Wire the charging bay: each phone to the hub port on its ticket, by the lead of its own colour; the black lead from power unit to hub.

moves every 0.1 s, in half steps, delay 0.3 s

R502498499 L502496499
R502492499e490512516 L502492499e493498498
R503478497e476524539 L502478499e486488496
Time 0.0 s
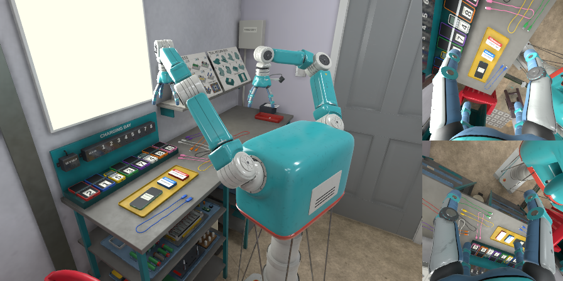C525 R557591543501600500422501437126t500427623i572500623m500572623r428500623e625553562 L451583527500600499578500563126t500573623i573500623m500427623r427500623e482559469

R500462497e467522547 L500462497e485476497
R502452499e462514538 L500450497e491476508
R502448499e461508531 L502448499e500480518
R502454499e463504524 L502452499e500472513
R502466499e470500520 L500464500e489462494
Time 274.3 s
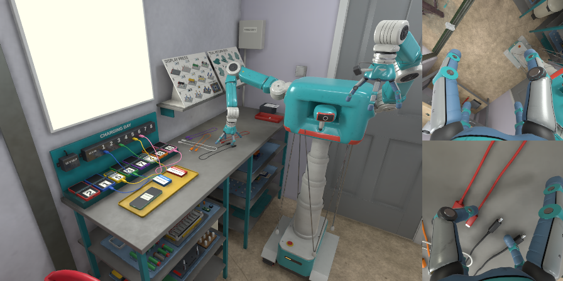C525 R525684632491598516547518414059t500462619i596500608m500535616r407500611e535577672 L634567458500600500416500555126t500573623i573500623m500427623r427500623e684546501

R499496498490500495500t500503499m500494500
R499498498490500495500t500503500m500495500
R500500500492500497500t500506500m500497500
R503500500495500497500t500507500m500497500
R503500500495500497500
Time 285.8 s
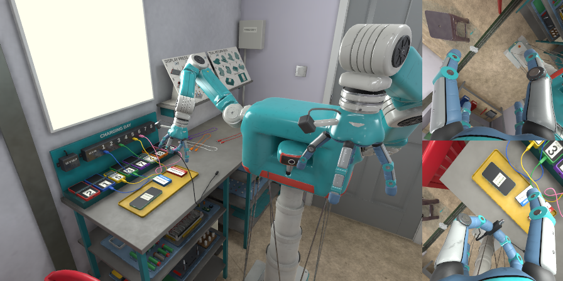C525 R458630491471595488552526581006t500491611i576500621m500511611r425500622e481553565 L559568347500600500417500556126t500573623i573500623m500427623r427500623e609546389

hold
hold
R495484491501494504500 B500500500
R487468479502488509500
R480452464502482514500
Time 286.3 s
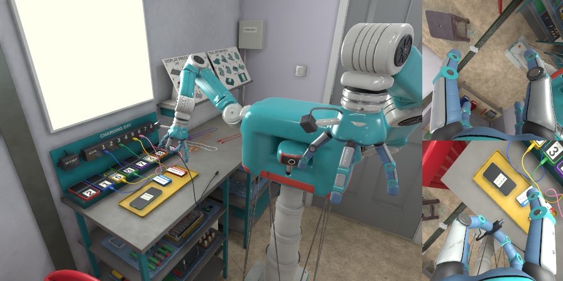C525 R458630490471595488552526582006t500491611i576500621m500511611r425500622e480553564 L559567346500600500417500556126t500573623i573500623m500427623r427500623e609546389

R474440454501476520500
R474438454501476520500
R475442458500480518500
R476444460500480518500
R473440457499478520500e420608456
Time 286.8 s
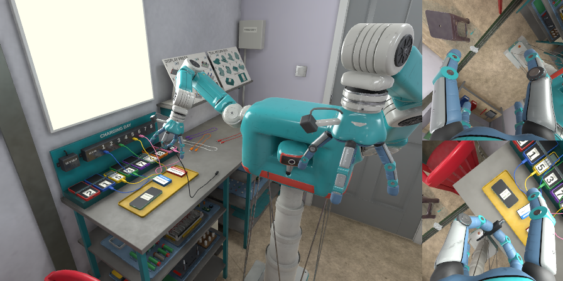C525 R452619481462591484535530589006t500491611i576500621m500511611r425500622e474557562 L559567346500600500417500556126t500573623i573500623m500427623r427500623e609546389

R468432451497476521500
R466424442497472524500
R464416436497472527500
R462412438499472530500e475506431
R459412437500474531500e485488439
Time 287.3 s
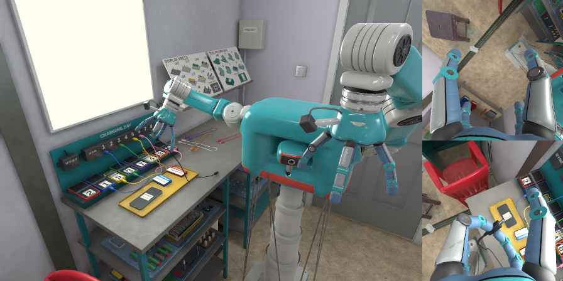C525 R444602468450583473509536593006t500491611i576500621m500511611r425500622e456579551 L559567347500600500417500556126t500573623i573500623m500427623r427500623e609546389

R459414440500476531500
R460414442500476531500
R460416445500478531500
R463418448498478531500
R465422451496480530500
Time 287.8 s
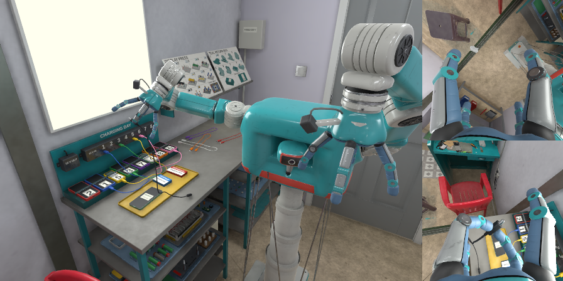C525 R433578450438567459476533591006t500491611i576500621m500511611r425500622e449582532 L559567346500600500417500555126t500573623i573500623m500427623r427500623e609546389

R470428459497484527500
R474436467498486525500
R479448476499490520500
R484458485497492515500
R491468489499494511500
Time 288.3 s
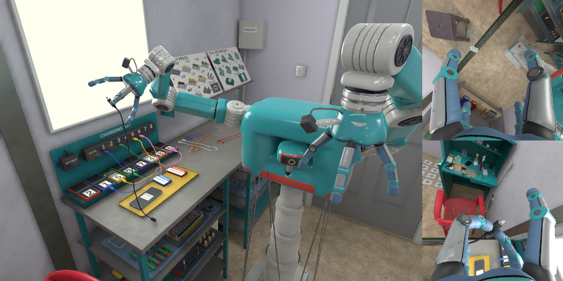C525 R423558436431549446452525584006t500491611i576500621m500511611r425500622e449578520 L559567346500600500417500556126t500573623i573500623m500427623r427500623e609546389

R496478495499498508500
hold
hold
R500498503
hold
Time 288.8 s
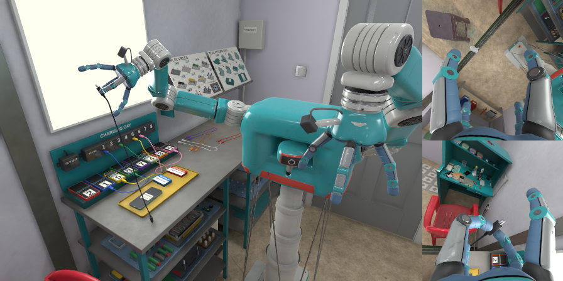C525 R419549432429540442445519581006t500491611i576500621m500511611r425500622e449576516 L559567346500600500417500556126t500573623i573500623m500427623r427500623e609546389

hold
hold
R503496503
hold
hold
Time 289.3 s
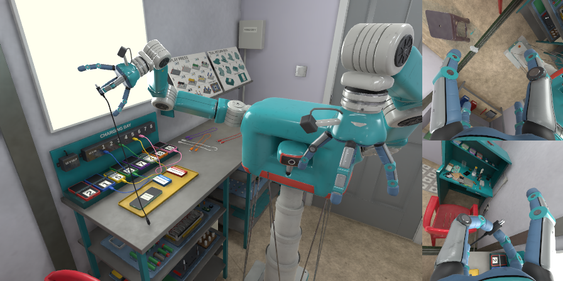C525 R419549432429540442445519581006t500491611i576500621m500511611r425500622e449576516 L559567346500600500417500556126t500573623i573500623m500427623r427500623e609546389

hold
hold
hold
hold
hold
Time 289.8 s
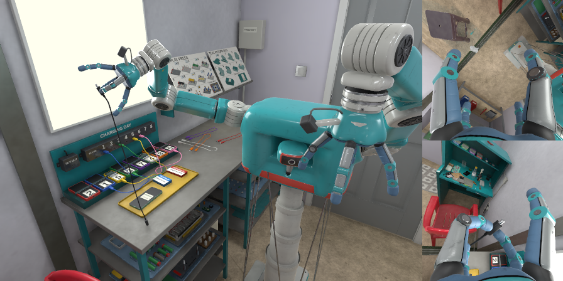C525 R419549432429540442445519581006t500491611i576500621m500511611r425500622e449576516 L559567346500600500417500556126t500573623i573500623m500427623r427500623e609546389

hold
hold
hold
R497506503502500499500
R491514505505500496500
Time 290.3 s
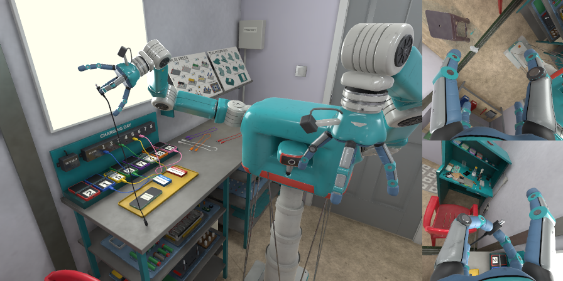C525 R419549432429540442445519581006t500491611i576500621m500511611r425500622e449576516 L559567346500600500417500556126t500573623i573500623m500427623r427500623e609546389

R485526510507502496500
R480536514509504495500
R472548519510506494500
R463554527509508495500
R453560540506514498500
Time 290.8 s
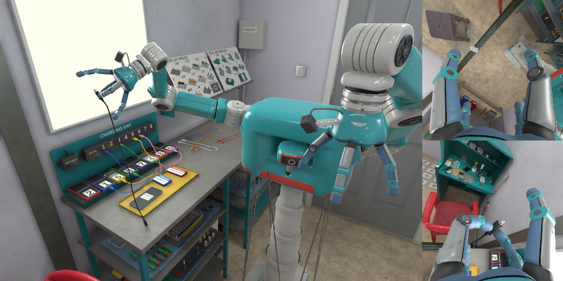C525 R416554433429544445446517583006t500491611i576500621m500511611r425500622e449577517 L559567346500600500417500556126t500573623i573500623m500427623r427500623e609546389

R445566555503520503500
R441570566501526507500
R442570574501530510500
R446570581501534510500
R450570586502536511500
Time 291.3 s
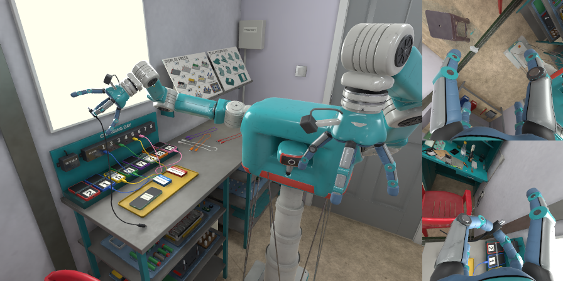C525 R403571444423548457458513590006t500491611i576500621m500511611r425500622e448582527 L559567346500600500417500556126t500573623i573500623m500427623r427500623e609546389

R455570589503538513500
R460570592503540513500
R465572594503542513500
R466574595506542513500
R470572594506542513500
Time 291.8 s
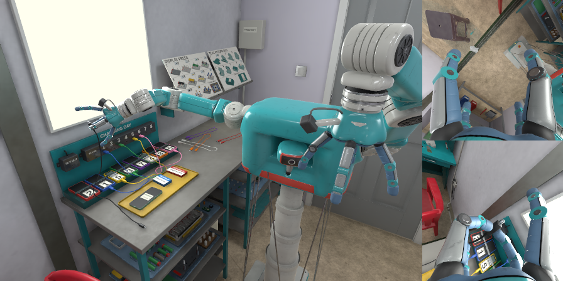C525 R389591467409539486489508599006t500491611i576500621m500511611r425500622e452584543 L559567346500600500417500556126t500573623i573500623m500427623r427500623e609546389

R473574594508544512500
R475572590509540511500
R473574589509538511500
R474568583508532509500
R475562572505526506500
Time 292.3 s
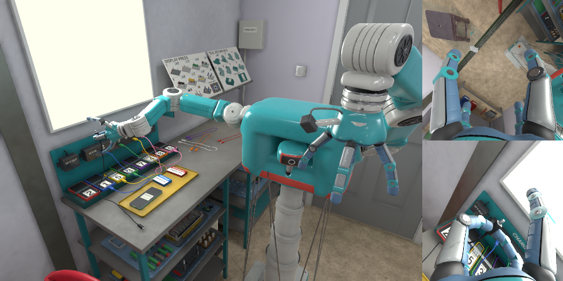C525 R380612494407527525527503596006t500491611i576500621m500511611r425500622e453588548 L559567346500600500417500556126t500573623i573500623m500427623r427500623e609546389

R477554562504520505500
R481546551505516503500e498516494
R486532539504510502500e498506494
R491520523501506502500e499504496
R496510514e498502494
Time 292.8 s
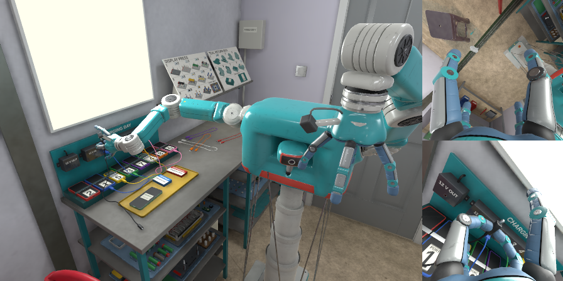C525 R372629514415519550551501586006t500491611i576500621m500511611r425500622e452596548 L559567346500600500417500556126t500573623i573500623m500427623r427500623e609546389

hold
hold
hold
hold
hold
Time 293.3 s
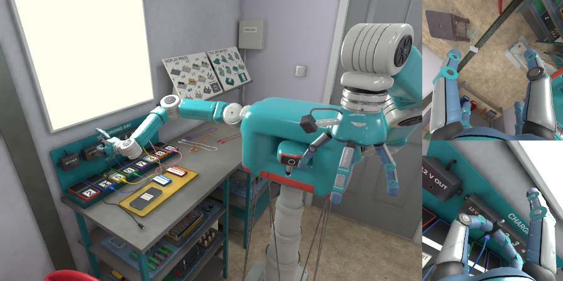C525 R370634519417517553554500584006t500491611i576500621m500511611r425500622e451597547 L559567346500600500417500556126t500573623i573500623m500427623r427500623e609546389

hold
hold
hold
Ri506500497r494500497
hold
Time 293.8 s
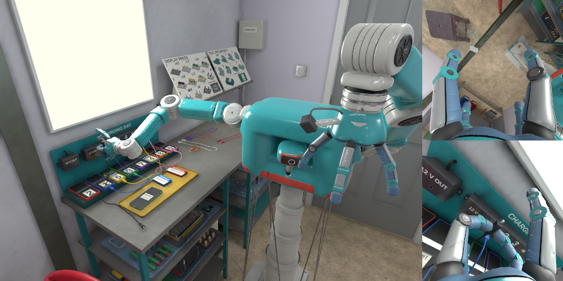C525 R370634519417517553554500584006t500491611i576500621m500511611r425500622e451597547 L559567346500600500417500556126t500573623i573500623m500427623r427500623e609546389

Ri506500497r494500497
Ri506500496r494500497
Ri506500496r494500496
Ri506500496r494500496
Ri506500496r494500496
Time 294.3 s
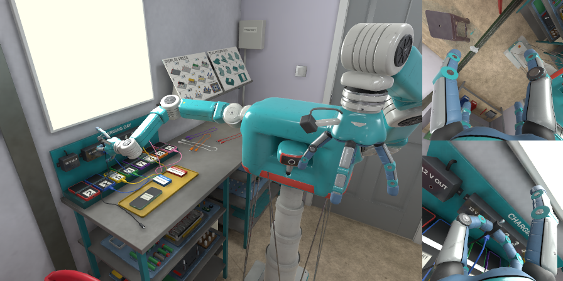C525 R370634519417517553554500584006t500491611i582500619m500511611r419500619e451597547 L559567346500600500417500556126t500573623i573500623m500427623r427500623e609546389

Ri506500496r494500496
hold
hold
hold
hold
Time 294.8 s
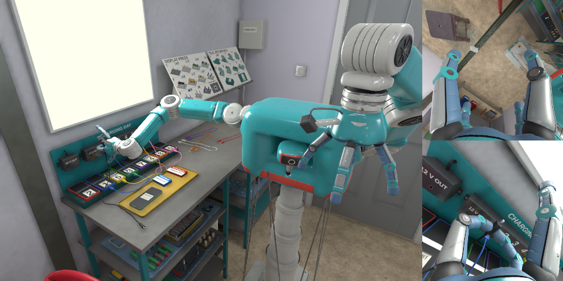C525 R370634519417517553554500584006t500491611i590500613m500511611r411500614e451597547 L559567346500600500417500556126t500573623i573500623m500427623r427500623e609546389

hold
R501498504
R492500509501500502500
R483502517501500504500e497494490
R474504522502500506500e495486485
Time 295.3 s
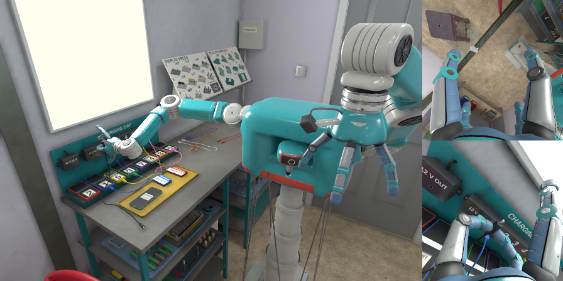C525 R370634519417517553554500584006t500491611i592500612m500511611r410500612e451597547 L559567346500600500417500556126t500573623i573500623m500427623r427500623e609546389

R468502527504500507500e494492484
R470504526505500506500e495498485
R473504523505500506500e494496481
R476500518504500507500e493492477
R480496514504500507500e494496481
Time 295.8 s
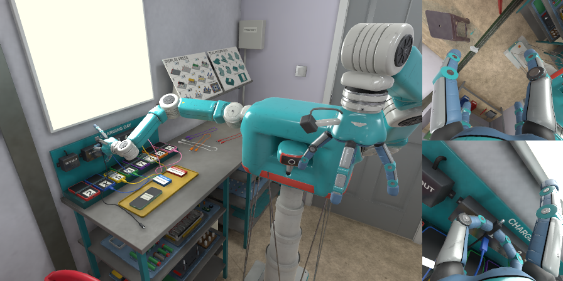C525 R364635524417512554554500584006t500491611i592500612m500511611r409500612e451595545 L559567346500600500417500556126t500573623i573500623m500427623r427500623e609546389

R485496513e498500491
R485500513e499504496
R486502512e498506494
R491504508
R495506504
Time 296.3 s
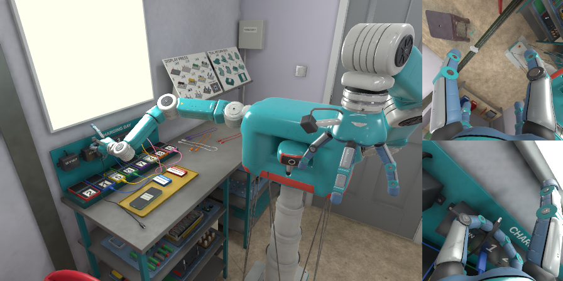C525 R358635529416506554555500584006t500491611i592500612m500511611r409500612e449594540 L559567346500600500417500556126t500573623i573500623m500427623r427500623e609546389

R498506504
hold
hold
hold
Rt500502499i504500497m500497499r495500496
